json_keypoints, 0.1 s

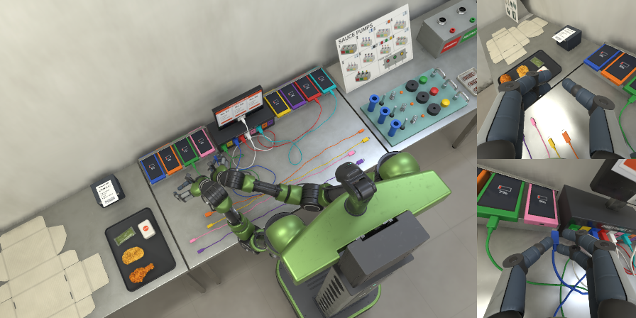R 643 261 854, 84 -23 -49, -3 -92 39, 8, tips 0 -14 146, 12 17 146, -12 6 142. L 521 477 1002, 42 74 -52, 74 -62 -28, 17, tips 0 17 145, 12 -16 146, -12 -16 147. Base. Camera -227 414 2608, 42 -13 -90, -47 -88 -10
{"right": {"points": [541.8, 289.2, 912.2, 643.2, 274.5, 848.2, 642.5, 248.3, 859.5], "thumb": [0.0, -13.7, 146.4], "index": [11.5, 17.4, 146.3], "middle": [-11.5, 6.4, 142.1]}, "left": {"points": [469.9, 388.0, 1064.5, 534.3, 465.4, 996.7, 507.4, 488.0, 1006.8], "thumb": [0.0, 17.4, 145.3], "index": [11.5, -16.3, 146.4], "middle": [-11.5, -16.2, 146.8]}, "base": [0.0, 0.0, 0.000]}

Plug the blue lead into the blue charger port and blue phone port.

{"right": {"points": [542.3, 289.7, 911.7, 643.6, 271.0, 849.3, 643.1, 252.6, 857.2], "thumb": [0.0, 0.2, 141.2], "index": [11.5, 16.8, 146.3], "middle": [-11.5, -20.4, 123.1]}, "left": {"points": [470.4, 389.3, 1064.2, 534.8, 466.6, 996.3, 507.9, 489.2, 1006.4], "thumb": [0.0, 17.7, 145.7], "index": [11.5, -16.2, 146.4], "middle": [-11.5, -16.6, 146.6]}, "base": [-1.9, 52.9, 0.000]}
